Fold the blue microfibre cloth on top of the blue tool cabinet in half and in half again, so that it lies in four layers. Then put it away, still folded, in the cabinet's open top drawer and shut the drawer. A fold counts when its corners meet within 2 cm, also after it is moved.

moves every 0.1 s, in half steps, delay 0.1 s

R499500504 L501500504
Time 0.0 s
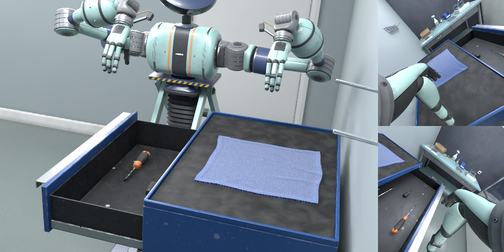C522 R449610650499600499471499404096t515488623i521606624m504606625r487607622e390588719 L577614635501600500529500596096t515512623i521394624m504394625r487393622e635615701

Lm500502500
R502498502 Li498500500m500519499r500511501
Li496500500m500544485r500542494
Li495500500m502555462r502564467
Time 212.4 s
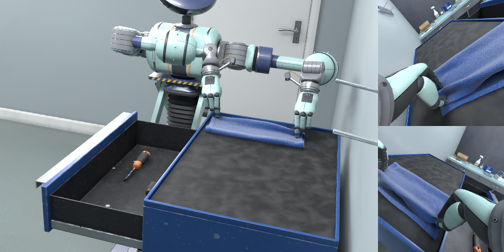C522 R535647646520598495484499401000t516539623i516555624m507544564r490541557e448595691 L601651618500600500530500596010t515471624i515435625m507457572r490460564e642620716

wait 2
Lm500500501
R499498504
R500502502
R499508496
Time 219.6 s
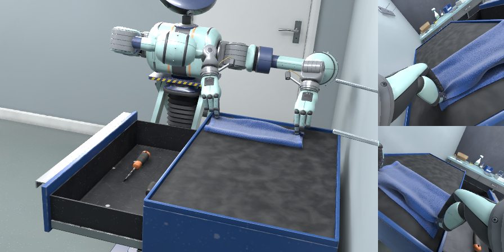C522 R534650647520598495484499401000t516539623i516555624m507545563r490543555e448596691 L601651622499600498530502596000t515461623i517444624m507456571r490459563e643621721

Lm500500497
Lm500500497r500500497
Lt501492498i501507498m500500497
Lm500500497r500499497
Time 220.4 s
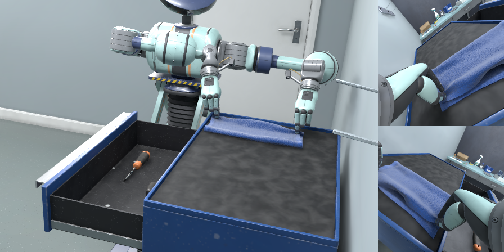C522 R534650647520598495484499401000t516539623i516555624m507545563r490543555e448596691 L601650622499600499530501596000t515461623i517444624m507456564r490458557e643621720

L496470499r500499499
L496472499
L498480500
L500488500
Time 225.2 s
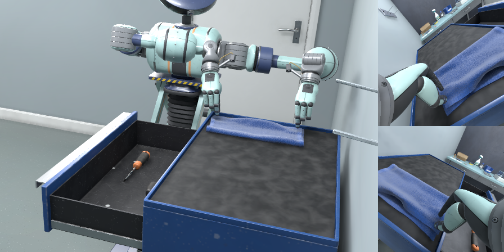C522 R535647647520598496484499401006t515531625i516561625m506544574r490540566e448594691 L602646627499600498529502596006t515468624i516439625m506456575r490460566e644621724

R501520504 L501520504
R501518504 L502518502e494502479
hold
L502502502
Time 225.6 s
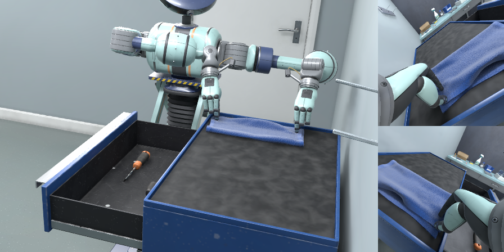C522 R535651648520598496484499401006t515531625i516561625m506544574r490540566e448596690 L602651628499600499529502596005t515468624i516439625m506456575r490460566e644622726

Ri499501501
hold
Rt499500499
Lt500501501
R500502502t500504500i501496500 Lt500497500i500503500
R500502500t501505499i501494498r500500499 L500500500t500498500i500502500
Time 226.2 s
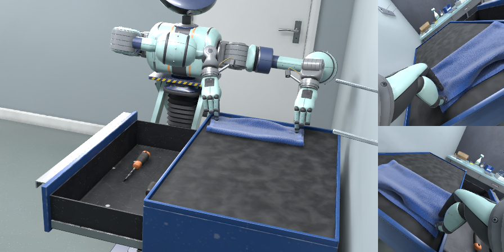C522 R535651648520598496484499401005t515532624i515561626m506543574r490540566e448596690 L602651628499600499530502596005t515468624i516439625m506456574r490460566e644623726

R500500498t501509498i502491497m500500497r500500497 L498500498t501493498i501507498m500500498r500500498
R501500496t501512497i502488496 L499500496t501489497i502511497m500500497r500500497
R501500496i501491497m500500497r500500497 Lt501489497i502510497m500500497
R500500498t500508498m500500497r500500497 L500500498m500500497r500500497
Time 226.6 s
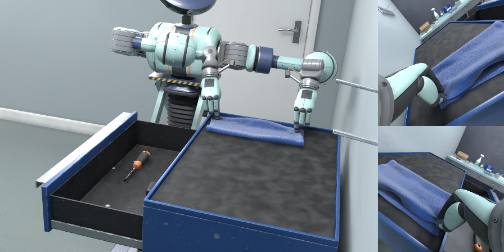C522 R535651647520598496484500401000t516538623i517555624m506544572r490540564e448596690 L602651627499600499530501596000t516461623i517447624m506456572r490460564e644622725

R500500500t500508497m500500497 Li500504498m500500497r500500497
Ri501492497m500500497r500500497 L500500500t500495498m500500497
Rm500500497r500501497 Lm500500497r500500497
Rm500500497 Lm500500497
Rm500500497r500501497 Lm500500497r500499497
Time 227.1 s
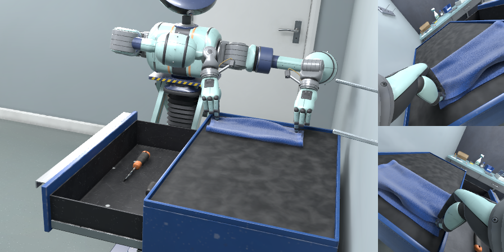C522 R534651646520598496484500401000t516538623i516555624m506544567r490541559e448597690 L602651626499600499530501596000t515458622i517449623m506456568r490460560e644622724

R500494502m500500497 L500492502m500500497
R500484502r500501498 L500482502m500500497r500499498
R502474500m500501498 L500474502t501495499r500499498
R502470500r500501499 L498470502m500499498
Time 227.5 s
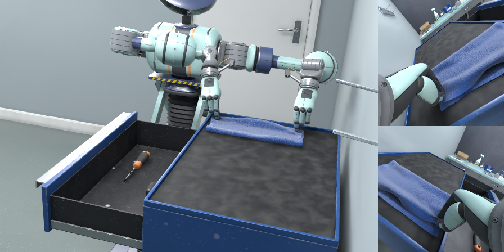C522 R534649646520598496484500401000t516538623i516555624m507544564r490542556e448595691 L602649626499600499529501596000t515459622i517448623m507456564r490458557e644622724

R502470500r500501499 L498470502r500499499
R502472500 L498472500t500504502i499494503m500501511r500502510
R502482500 L500482500t500501502i499498503
L500492502t500499502i500500502
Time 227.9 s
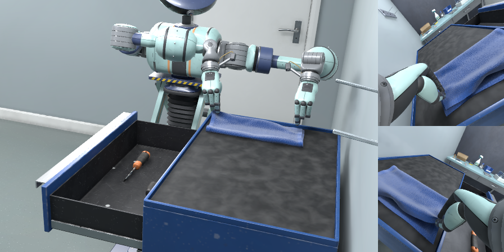C522 R535643645520598496484499401000t516538623i516555624m507545563r490543555e449593691 L601643626499600499530502596000t515460624i516445625m507457569r490459561e643621722

Lt500496500i501506499
hold
L503506505t500499499i500502499
L507514505t500505500i499496500
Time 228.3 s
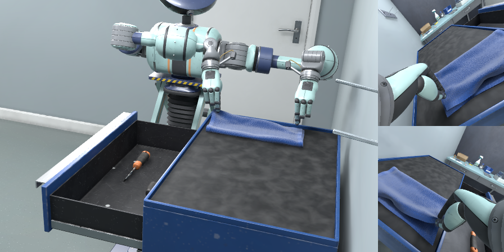C522 R535643645520598496484499401000t516538623i516555624m507545563r490543555e449593691 L601643626499600499530502596000t515459625i517447626m507457574r490460566e643621722

L507520505t500509500i499491500
L507520505t500510500i499491500
L505518505i499493500
L501516504
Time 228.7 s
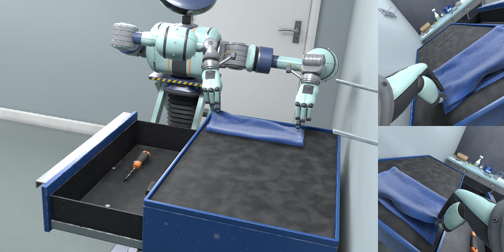C522 R535643645520598496484499401000t516538623i516555624m507545563r490543555e449593691 L602647626499600499529502596005t515468625i516439625m507457574r490460566e644622724

L499514504
R500498502 L502514502
L502510502
hold
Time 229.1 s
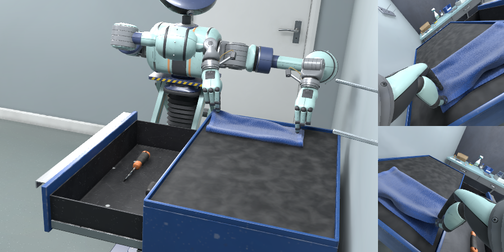C522 R535643645520598496484499401000t516538623i516555624m507545563r490543555e449593691 L602650626499600499530502596008t515470624i515437625m507457574r490460566e644622725

hold
Lt500498500i500501500
Li500502500
L500500498t501494499i501505499m500500499
L499500496t501490497i501509497m500500497r500500497
L497502495t501488496i502511496
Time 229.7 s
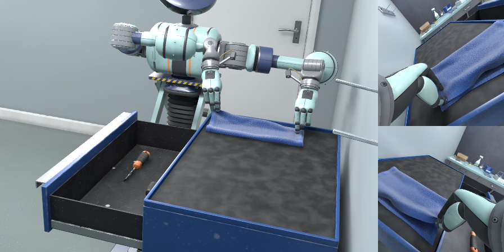C522 R535643645520598496484499401000t516538623i516555624m507545563r490543555e449593691 L602651626499600499529502596005t515468624i515439625m507457574r490460566e644622724

L499500496m500500497r500500497
L499498496m500500497r500500497
Lt500494499i501505499m500500497r500500497
L500500502m500500497r500500497
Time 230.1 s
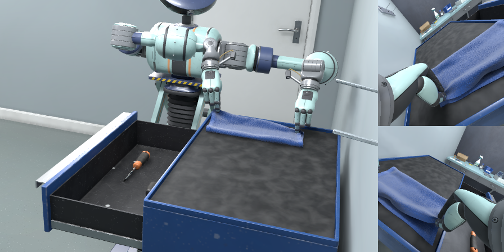C522 R535643645520598496484499401000t516538623i516555624m507545563r490543555e449593691 L602651625499600499530501596000t516461622i517445623m507456570r490460562e644621723

Lm500500497r500499497
L502500502t500493498i501506498m500500497
Li501507498m500500497r500499497
Lm500500497r500499498
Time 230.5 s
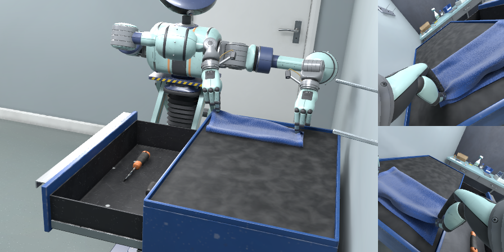C522 R535643645520598496484499401000t516538623i516555624m507545563r490543555e449593691 L602651625499600499529502596000t516461623i517445624m507456566r490459558e644621723

L500498502
L500488502t500492498m500499498r500499499
L500474502r500499499
L500466502500498498500i501507497
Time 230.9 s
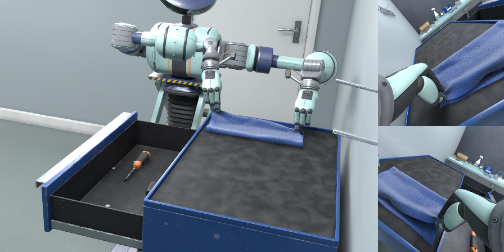C522 R535643645520598496484499401000t516538623i516555624m507545563r490543555e449593691 L602650625499600499530501596000t516461623i517445624m507456564r490458556e643621723

L500462502t500492497i501508497
L500472502
hold
hold
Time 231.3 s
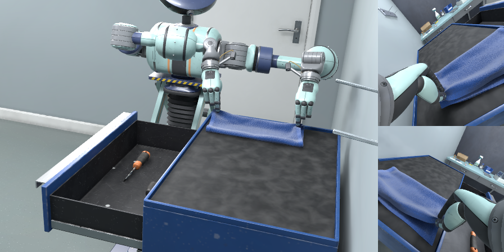C522 R535643645520598496484499401000t516538623i516555624m507545563r490543555e449593691 L602644624500600499529501596000t516460623i516445624m507455563r490457556e643620721

hold
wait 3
Lt500494498i501506498
Lt500496499i501504499
Lt500497499i500503499m500500501r500500501
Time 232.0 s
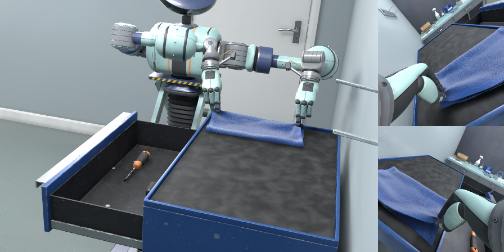C522 R535643645520598496484499401000t516538623i516555624m507545563r490543555e449593691 L602644624500600499529501596000t516461623i516445624m507455563r490457556e643620721

Lt500498500i500502500m500500502r500501502
Lm500501503r500501503
Lt500499500i500501500r500501503
Lt500498499i500502499m500501503
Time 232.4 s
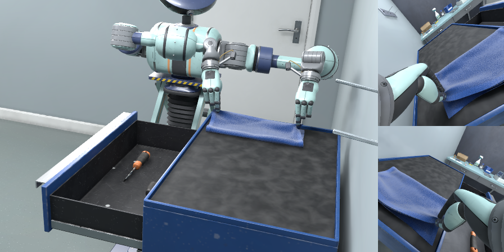C522 R535643645520598496484499401000t516538623i516555624m507545563r490543555e449593691 L602644624500600499529501596000t516461624i516445625m507456565r490458558e643620721

R499496504 L500494502t500496499i501504499r500501502
R498480500 L498478500t500492498i501508498m499500500r499500500
R497462495i501493498 L497462495t500492497i501508497m500499498r500499498
R497452491 L497452493498502502500t500491497i501508497m500500497r500499497
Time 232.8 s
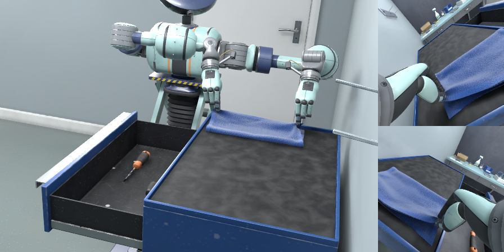C522 R534642645520598496484499401000t516538623i516555624m507545563r490543555e448592692 L601642624500600499529501596000t515461624i516445625m507457567r490459560e643620720

R497452491t500507498 L497450491i502509497m500500497
R499454496 L499454496m500499498r500499498
R500462500t500508498e497486506 L500464500m500499498
R503490509498500500500e498496502 L503490509t501493498
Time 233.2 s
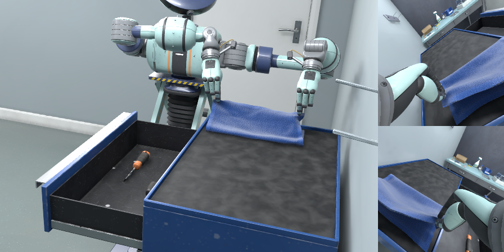C522 R534632643520598496484500401000t516537624i516554625m507545563r490543555e449588693 L601632622500600498529502596000t515458623i517448624m507456564r490458557e642617715

R505518519e497512495 L505520517
R505528519i501492497e495520493 L507528518t500501501i499500501m500501511r500503510
L504514511t500502501
L501502504t500496499i500504499m499501508r500502507
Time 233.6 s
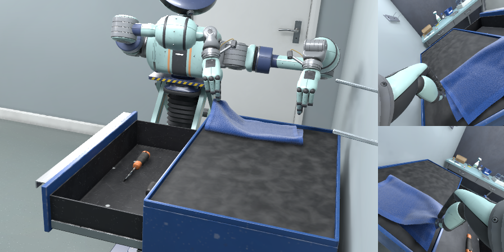C522 R534633645520598496484499401000t516538624i516555625m507545563r490543555e449586694 L601634624500600498530502596000t515459624i517447625m507456565r490458558e642618718

Lt501490497i501510496m500500499r500499499
R499500504 L499498504t501489496i502510496r500500497
R503508509 L498502510t501493498i501506498m500500498r500500498
R503522515 L497506516498500500500t501503500i500496500m500500501r500501501
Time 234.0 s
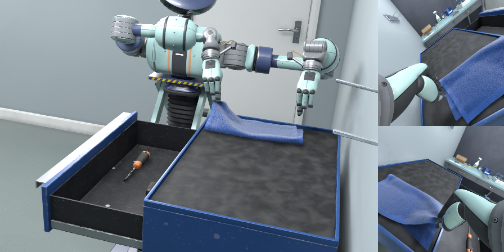C522 R534634645520598496484499401000t516538624i516555625m507545563r490543555e448586694 L601634624500600498530502596000t515459624i517449625m507457571r490459563e642619718

R505530519 L495508519498500502500t500513500i498487500m500500503r500500503
R505532519 L494510523498500502500t500514500i498485500m500500503r500500503
R505530515 L491510525498500502500
R504528513 L491510525496500501500i499495500
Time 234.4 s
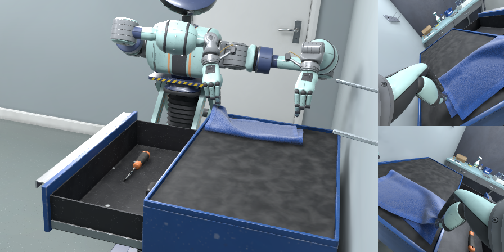C522 R535640648520598496484499401000t516538624i516555625m507545563r490543555e449588693 L600636628499600497529503596005t515468624i515438625m507457573r490460565e643620722

R501526506 L494510523
R500524500 L494510523498500502500
R499522496 L492510523498500502500
R497518493 L492510523498500502500
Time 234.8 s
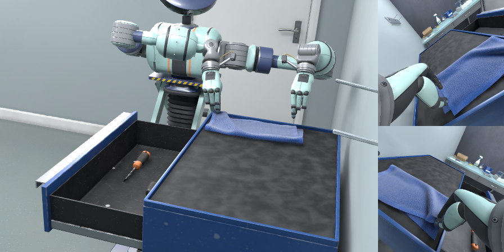C522 R535645649520598496484499401000t516538624i516555625m507545563r490543555e449591692 L598639632499600494529506595013t515473624i515434625m506457574r490460566e644622727

R498514498 L494508523498500502500
R501510504 L495506519
R506506513 L498504514498500500500
R507504518
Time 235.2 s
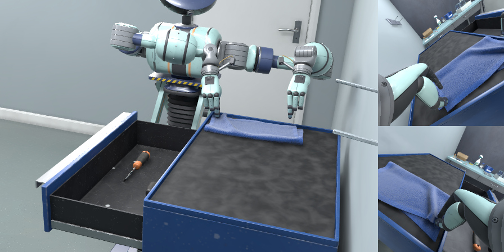C522 R535649648520598496484499401000t516538624i516555625m507545563r490543555e449593691 L596641636498600493529507595013t515473624i515434625m506457574r490460566e645623731

R505500515
hold
hold
R499500504 L502510500i500499500
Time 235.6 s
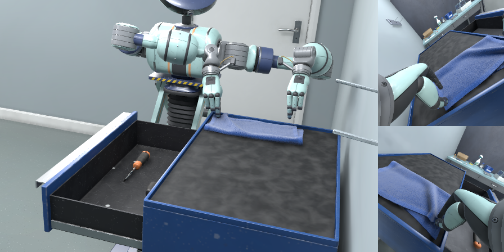C522 R536650650520598496484499401000t516538624i516555625m507545563r490543555e449593691 L596641637498600492529508595013t515473624i515434625m506457574r490460566e645623732

L505524497
L507530497502500500500
L509528497
L506522499
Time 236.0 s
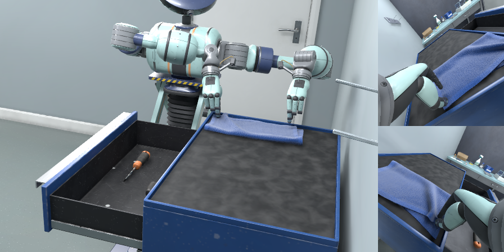C522 R536650650520598496484499401000t516538624i516555625m507545563r490543555e449593691 L597646636498600493529507595013t515473624i515433625m506457574r490460566e645623732

L504518503
L502514502
L500514502
L500510502
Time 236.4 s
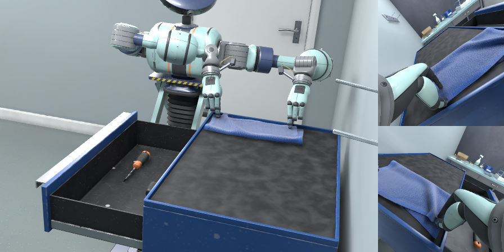C522 R536650650520598496484499401000t516538624i516555625m507545563r490543555e449593691 L598650636498600493529507595013t515473624i515433625m506457574r490460566e645623734

Lt500497500i500502500
Lt501493499i501507499m500500498r500500498
Lt501491498i501509498m500500497r500500497
R502498502 Lm500500497
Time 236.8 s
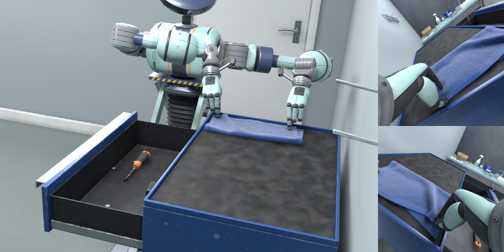C522 R535650650520598496484499401000t516538624i516555625m507545563r490543555e449593691 L598651636498600493529507595010t515471624i515435625m507457573r490460565e645623734

Lt501492498i501508498m500500497r500500497
L500500500t501489497i502511497m500500497r500500497
L499500496i502511497m500500497
L499500494t500491497i501510497m500500497r500499497
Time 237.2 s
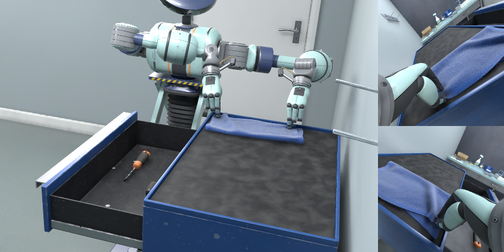C522 R536650650520598496484499401000t516538624i516555625m507545563r490543555e449593691 L597651635498600493529507595000t516462622i516443623m507457569r490460561e645623734

L499500496t500490497i501510497m500500497
L499502496m500500497r500499497
L499502496t500489496i502510496m500500497
L501502496t500488496i502511496m500499498r500499498
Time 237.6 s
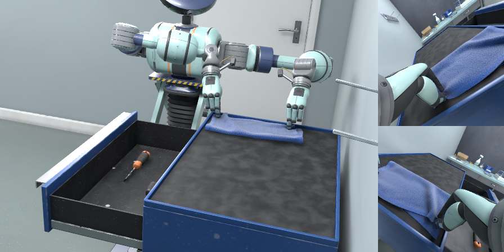C522 R536650650520598496484499401000t516538624i516555625m507545563r490543555e449593691 L597652634498600493529507595000t517462622i516444624m507456565r490459558e645623732

L501500496
Lm500499499r500499499
Lt500488496r500499499
hold
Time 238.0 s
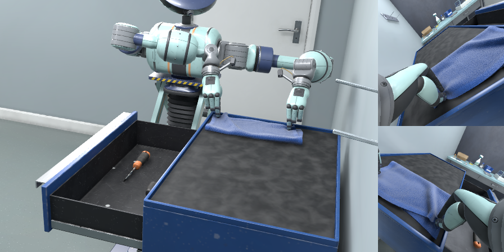C522 R536650650520598496484499401000t516538624i516555625m507545563r490543555e449593691 L597651633498600493529507595000t517462623i516444624m507456563r490458556e645622731

hold
L502490500i502512496
L502480498t500488496
L503474494502502500500i502512495
L505472493504506501500t500487496i502513495
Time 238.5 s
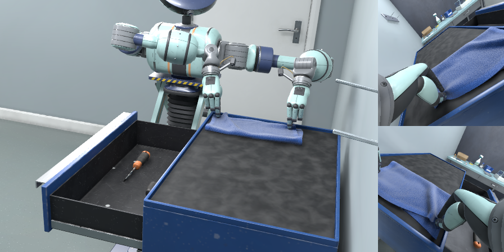C522 R536650650520598496484499401000t516538624i516555625m507545563r490543555e449593691 L597650632498600493529507595000t516462623i516444624m507455563r490457556e645622730

L508472491504508499500
L508476491504510499500
L507486495504508499500t500486495
hold
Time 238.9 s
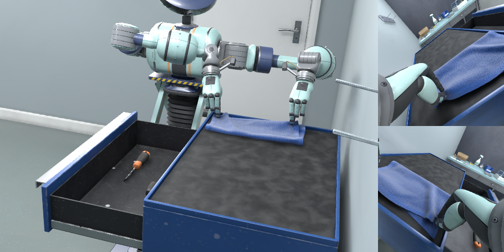C522 R536650650520598496484499401000t516538624i516555625m507545563r490543555e449593691 L598645630498600497534504594000t516461623i516444624m507455563r490457556e644621726

hold
L501498504i502514495
hold
hold
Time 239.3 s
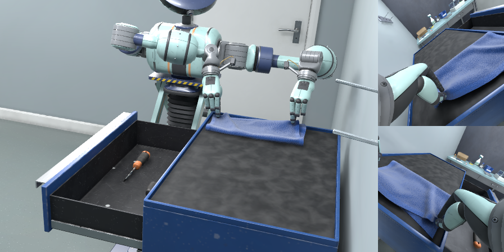C522 R536650650520598496484499401000t516538624i516555625m507545563r490543555e449593691 L598644630499600498536502593000t516461623i516444625m507455563r490457556e644621725

Li503515494
Lt500487495i502513495
Lt500490497i502510497
Lt499493498i501507498
Lt499494498i501506498
Lt499495498r500500501
Lt499495499i500504499m500500501
Lt499496499m500500502r500501502
Lm500500503r500501502
Lr500501503
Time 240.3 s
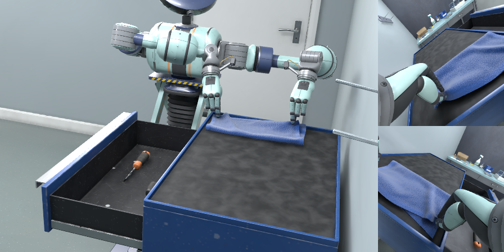C522 R536650650520598496484499401000t516538624i516555625m507545563r490543555e449593691 L599644630499600498536503593000t516462624i516444625m507455564r490457557e644621725

Lt499497499i500503499m500501503
Lr500501502
Lt499498499i500502499m499501503r500501502
Lt499498500r500501502
Lm500500502r500500502
Lt499498500i500502500m500500502r500500502
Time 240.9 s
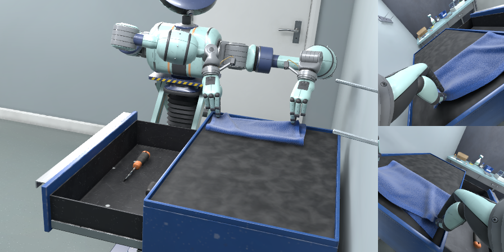C522 R536650650520598496484499401000t516538624i516555625m507545563r490543555e449593691 L599644630499600498536503593000t516462624i516443625m506457569r490459561e644621725

hold
Lm500500502
Lr500500501
hold
L500490500
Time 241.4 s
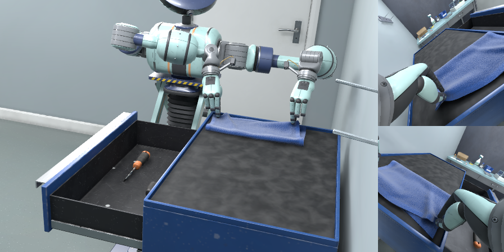C522 R536650650520598496484499401000t516538624i516555625m507545563r490543555e449593691 L599644630499600498536503593000t515462625i516444626m506457571r490459563e644621725

L498480498
L499474496
L499476496
L498482500
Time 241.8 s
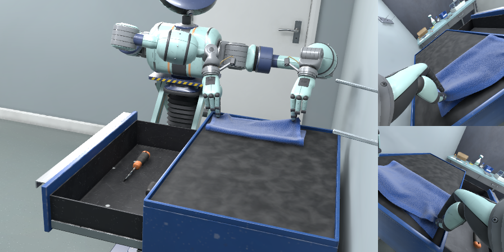C522 R536650650520598496484499401000t516538624i516555625m507545563r490543555e449593691 L598640629499600498536503593000t515462625i516444626m506457572r490459564e644620724

L500492502
hold
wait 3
R500496502t501512496i502488496 L502496500t501494498i501506498
R500480500500502500500t501513495i502487495 L503488494t501489496i502511496m500500498r500500499
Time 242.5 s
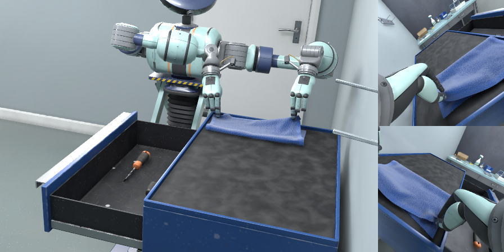C522 R536650650520598496484499401000t516538624i516555625m507545563r490543555e449593691 L598639629499600498536503593000t515462625i516444626m506457572r490459564e643619722

R501464496500504498500t501514495 L502478486500498500500t502484494i503516494m500500497r500500497
R501454494500504498500i502486495 L502470480m500500497
R497450491500504500500 L502468478502498498500m500500497r500500497
R498450489500504500500 L501470482m500500497r500499497
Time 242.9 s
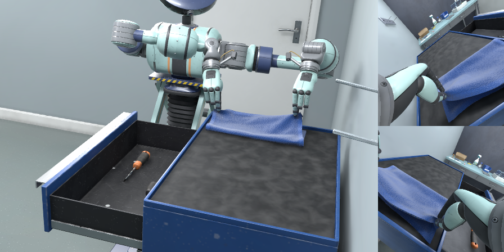C522 R535642648521598495482499402000t516538624i516554625m507545563r490543555e449590692 L599635625499600498535502594000t516461624i517445626m506457569r490459561e643618719

R498452489t501516494 L501468484t501484494m500500497
R500450490 L501466484m500500497r500499497
R498452489 L501466484m500500497
R498452487 L501466484m500499498r500499498
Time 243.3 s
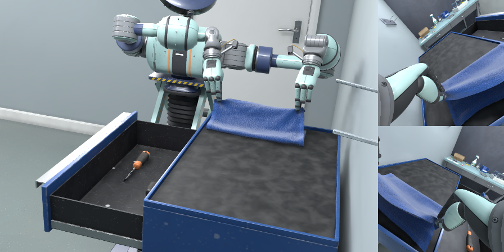C522 R535631645521598495481499402000t516537624i516553625m507545563r490543555e450585694 L599627620499600499534501594000t516461624i517445626m507456564r490458557e640615711

R496452487 L499468484498500500500
R495454485e503486507 L497470483m500499499
R495454483e504476511 L497468483
R495456483e507484507 L497470485
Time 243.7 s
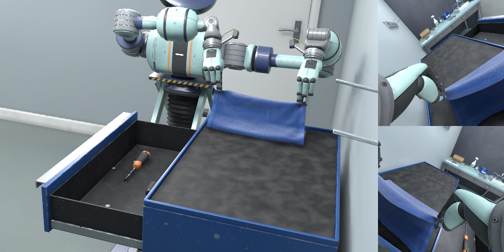C522 R534623642520598495480499402000t516537624i516554625m507545563r490543555e451581696 L599622617500600499534501594000t516461624i517445626m507455563r490457556e639613707

R494462487e506496501 L496472487
R497480493 L497484493
hold
R502498502
